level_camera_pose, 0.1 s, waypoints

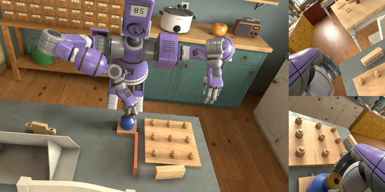R 31 760 807, 0 100 0, 78 0 -62, 33, tips 15 23 124, 24 71 125, 6 71 125, -10 40 63. L 360 582 770, 0 100 0, -12 0 99, 46, tips 15 -16 125, 24 -77 126, 7 -77 126, -10 -40 66. Base. Camera 888, 9 62 78, 99 -14 0
R508690452500600500578500438033t500500500i500500500m500500500r500500500 L590645442500600500488500599046t500500500i500500500m500500500r500500500 B500500500

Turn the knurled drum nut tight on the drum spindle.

R508690452500600500547500412019t501515496i499491498m500493498r500500496
